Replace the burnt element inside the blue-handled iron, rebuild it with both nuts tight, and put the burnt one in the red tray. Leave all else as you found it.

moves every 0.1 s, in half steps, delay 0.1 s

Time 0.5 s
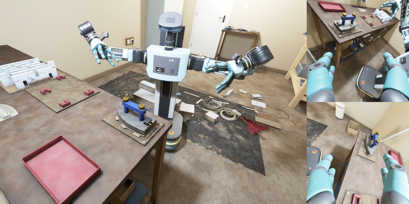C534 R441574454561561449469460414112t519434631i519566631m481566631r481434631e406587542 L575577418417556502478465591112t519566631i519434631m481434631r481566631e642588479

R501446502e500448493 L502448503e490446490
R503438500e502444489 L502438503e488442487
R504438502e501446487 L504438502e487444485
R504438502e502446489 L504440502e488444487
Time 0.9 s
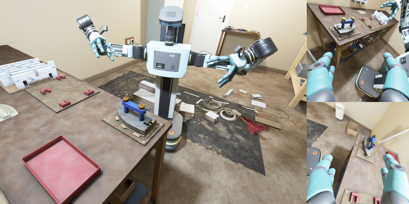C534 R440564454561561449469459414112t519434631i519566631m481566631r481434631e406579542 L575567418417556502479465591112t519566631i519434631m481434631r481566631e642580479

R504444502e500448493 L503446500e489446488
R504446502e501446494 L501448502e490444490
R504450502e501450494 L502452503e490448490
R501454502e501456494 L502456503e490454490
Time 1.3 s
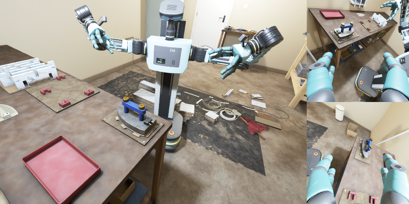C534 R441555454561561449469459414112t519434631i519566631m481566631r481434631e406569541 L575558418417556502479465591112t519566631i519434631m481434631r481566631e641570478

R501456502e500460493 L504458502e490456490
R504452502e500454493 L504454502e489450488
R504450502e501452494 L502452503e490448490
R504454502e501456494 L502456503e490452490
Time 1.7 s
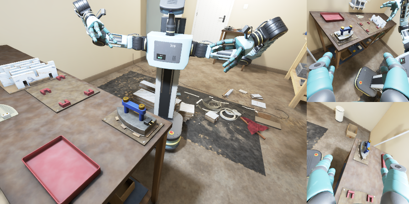C534 R440546453561561449469460414112t519434631i519566631m481566631r481434631e406561541 L575549418417556502479465591112t519566631i519434631m481434631r481566631e641562478

R502458503e501460494 L502460503e489458488
R504462502e501464494 L504462502e491460487
R504458502e501458494 L503458500e489456488
R504458502e501458494 L504460502e491454487
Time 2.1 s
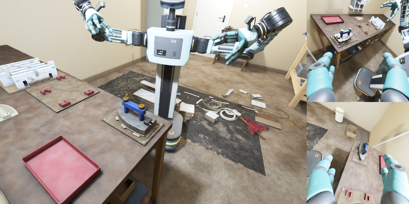C534 R440539454561561449469459414112t519434631i519566631m481566631r481434631e406554541 L575542418417556502478465591112t519566631i519434631m481434631r481566631e641555478

R502452503e501456494 L502456503e489452488
R502458503e501458494 L502460503e490456490
R504458502e500462493 L502460503e489458488
R504456502e500458493 L504456502e489454488
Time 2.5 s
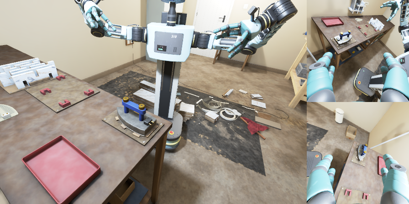C534 R440532454561561449469460414112t519434631i519566631m481566631r481434631e406546541 L575535418417556502479465591112t519566631i519434631m481434631r481566631e641547478

R504452502e500452493 L504452502e489450488
R504448502e501448494 L504450502e489446488
R504450502e500452493 L502452503e489450488
R504450502e501452494 L502454503e490448490
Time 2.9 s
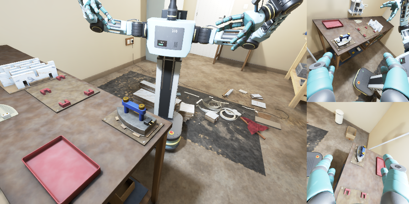C534 R440523453561561449469460414112t519434631i519566631m481566631r481434631e406538541 L575526418417556502479465591112t519566631i519434631m481434631r481566631e642539478

R504456502e501456494 L502458503e491452487
R502464503e500456500 L504466502e494454492
R502474503e500468500 L504476502e493466490
hold
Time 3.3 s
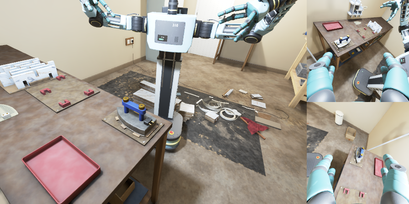C534 R441516453561561449469460414112t519434631i519566631m481566631r481434631e406530542 L575519418417556502479465591112t519566631i519434631m481434631r481566631e642531479

hold
hold
R513520501503506498500t500506500i500494500m500494500r500506500 L496520498497494500500t500494500i500506500m500506500r500494500
R522546504507514493500t500512500i500488500m500488500r500512500 L487542495493488497500t500488500i500512500m500512500r500488500
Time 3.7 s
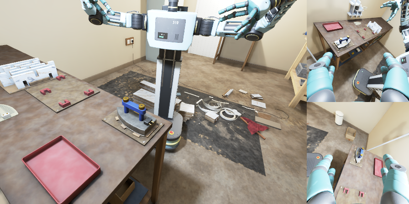C534 R440514454561561449469460414112t519434631i519566631m481566631r481434631e406527542 L575517418417556502478465591112t519566631i519434631m481434631r481566631e642529479

R533582506511526487500t500511500r500511500 L476576490489480495500t500488500i500512500m500512500r500488500
R541608505514536482500t500511500i500489500m500489500r500511500 L468598486485474493500t500489500i500511500m500511500r500489500
R547626503518540480500t500511500i500489500m500489500r500511500 L463614482483468493500t500489500i500511500m500511500r500489500
R550632504519542479500t500511500i500489500m500489500r500511500 L462618481480466492500t500489500i500511500m500511500r500489500
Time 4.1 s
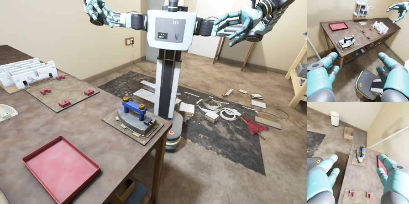C534 R444523453558560446458465416093t519446631i519555631m481555631r481445632e406530551 L572525416419558493471469591092t519554631i519445631m481445631r481555631e646532484

R548634502519542479500t500511500i500489500m500489500r500510500 L462620478480466492500t500489500i500511500m500511500r500489500
R548634502519542479500t500511500i500490500m500490500r500510500 L460620479481466491500t500489500i500511500m500511500r500489500
R550634504519542479500t500511500i500489500m500489500r500511500 L460622479481466491500t500489500i500511500m500511500r500489500
R550630504519542479500t500512500i500489500m500489500r500511500 L459620480481466491500t500495500i500511500m500511500r500489500
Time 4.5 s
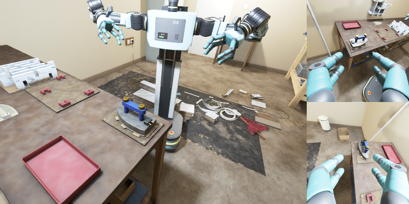C534 R451545453551560439435480427067t519460631i519542632m481542632r481457632e406532561 L565545412425560471452481586066t519540631i519458631m481458631r481542631e650534490

R542610504516536481500t500505499i500489499m500489499r500511499 L459620480480466492500t500495500i500505500m500505500r500495500
R535584504512528486500t500505499i500495499m500495499r500505499 L460616482481468494500t500499500i500501500m500501500r500499500
R522550504t500503500i500494500m500494500r500506500 L465600486484472494500t500488498i500515497m500515497r500485497
Rt500505500i500493499m500493499r500507499 L473576490488478497500t500498499i500502499m500502499r500498499e471528459
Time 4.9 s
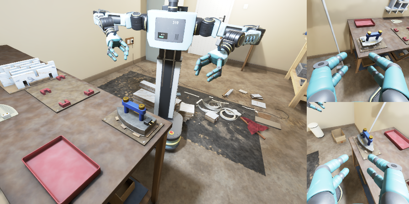C534 R458566453544561434418497443043t519471631i519530631m481530631r481470631e406533561 L558566407437560451435493576048t519532631i519467632m481467632r481533632e649538489

R507506503t500518495i500472491m500472491r500528491 L485544496t500501500e477516467
R504500502500500500500t500507499i500490498m500490498r500510498 L496520498494494499500i500496501m500496501
Rt500495501i500506501m500506501r500494501 Lr500502501
Ri500514504m500514504r500486504
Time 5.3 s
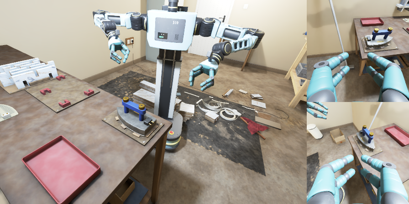C534 R460571453542562433416499446015t519483629i519514628m481514628r481485628e406533561 L553578405444557440427499568041t519529631i519471630m481471630r481529630e647541485

hold
hold
hold
R507500503 L505500504
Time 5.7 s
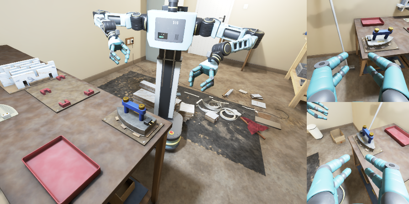C534 R460571453542561433416500446035t519474631i519525631m481525631r481474631e406533561 L553578405444557439426500568043t519530631i519470631m481470631r481530631e647541485

hold
R508500504
R507500503
hold
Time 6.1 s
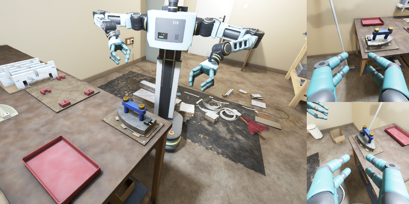C534 R460571454542561433416500446035t519474631i519526631m481526631r481474631e406533561 L553578405444557439426500568043t519530631i519470631m481470631r481530631e647541486

hold
hold
B501502498
B504508493
B509516485
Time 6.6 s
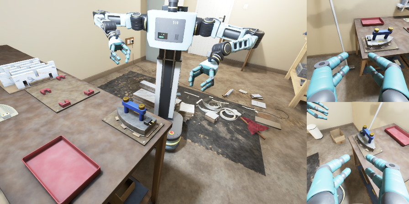C534 R460571454542561433415500447035t519474631i519526631m481526631r481474631e407533561 L553578405444557440427500568043t519530631i519470631m481470631r481530631e647541485

B515525477
B520534469
B524542462
B528548456
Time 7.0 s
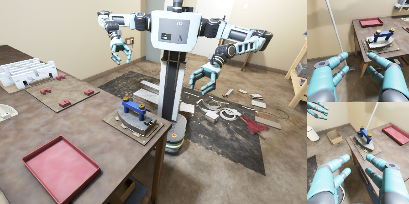C534 R463571450537561430412500453035t519474631i519526631m481526631r481474631e415533560 L552578395440557444432500573043t519530631i519470631m481470631r481530631e650541471

L504500502 B532552451
B535556447
B537559444
B537560443
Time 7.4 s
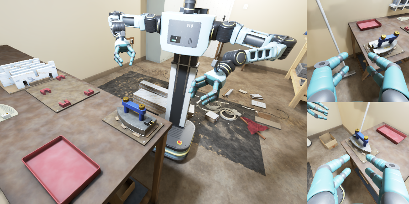C534 R467571444528561426407499464035t519474631i519526631m481526631r481474631e435533560 L548578378433557452441500581043t519530631i519470631m481470631r481530631e655541438

B537560443
B537560444
B536558445
B533553449
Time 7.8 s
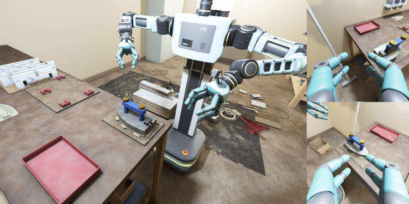C534 R470571434514562422402500482035t519474631i519526631m481526631r481474631e457534554 L538579354426557465457500590043t519530631i519470631m481470631r481530631e653542397

B529548454
B525543460
B521537466
B517529473
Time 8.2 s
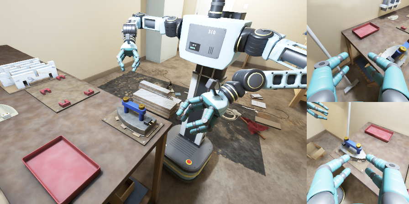C534 R472571428504562421400499494035t519474631i519526631m481526631r481474631e475533548 L530579340422557474468500595043t519530631i519470631m481470631r481530631e648541366

B512520481
B507511489
hold
hold
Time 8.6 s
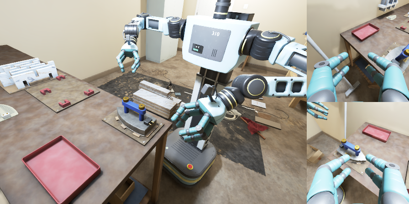C534 R472571424500562421400500500035t519474631i519526631m481526631r481474631e483533544 L524579333421557479474500597043t519530631i519470631m481470631r481530631e644541352

hold
hold
hold
hold
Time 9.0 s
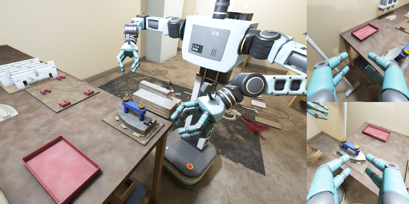C534 R472571425500561421400500500035t519474631i519526631m481526631r481474631e483534544 L524578334421557479474500597043t519530631i519470631m481470631r481530631e644541352

hold
hold
R504498492506512491500
R506500478512526482500
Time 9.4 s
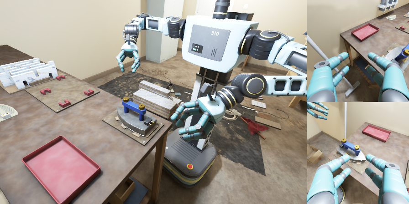C534 R472571425500562421400500500035t519474631i519526631m481526631r481474631e483534544 L524579334421557479474500597043t519530631i519470631m481470631r481530631e644541352

R510500456521546468500
R513502442529560457500
R512504435537570452500
R514506433542572453500
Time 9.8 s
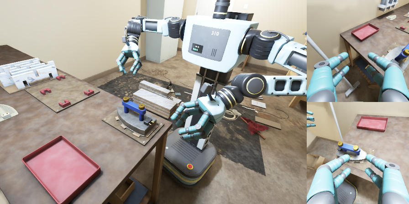C534 R473572419494570429404515522035t519474631i519526631m481526631r481474631e476537534 L524579334421557479474500597043t519530631i519470631m481470631r481530631e644541352

R516510432549570455500e450510327
R516512432555568456500
R514518431561562459500
R514522431565558461500
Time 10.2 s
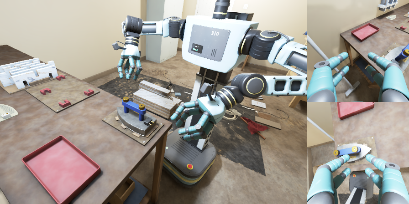C534 R475574406493591459432526569036t519474631i519526631m481526631r481474631e466540507 L524579334421557479474500597043t519530631i519470631m481470631r481530631e644541352

R513532432569552463500
R512540437567548467500
R511542457547532476500
R508538480523516488500
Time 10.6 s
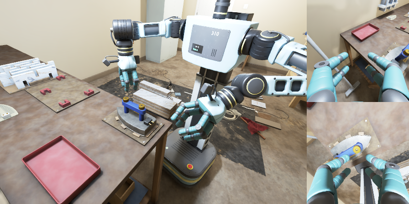C534 R477579396506600494458508591036t519474631i519526631m481526631r481474631e470539475 L524579334421557479474500597043t519530631i519470631m481470631r481530631e644541352

R502526499
R499514506500502500500
hold
hold
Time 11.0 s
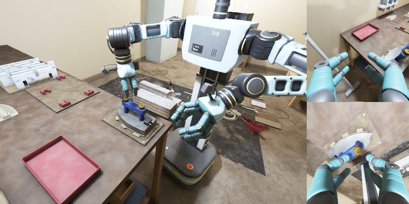C534 R478584394512599504465500594036t519474631i519526631m481526631r481474631e473540467 L524579334421557479474500597043t519530631i519470631m481470631r481530631e645541352

hold
hold
hold
R499498506
R497498507
